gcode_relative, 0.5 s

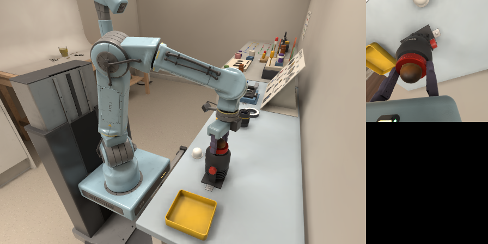R 462 85 136, 0 0 -100, 26 97 0, 58. Camera 567 -453 538, -36 77 -53, 90 43 0

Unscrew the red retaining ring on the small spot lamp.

G91 G1 X-23.6 Y-6.3 Z1.3 A0.0 B0.0 C51.5 S48.1
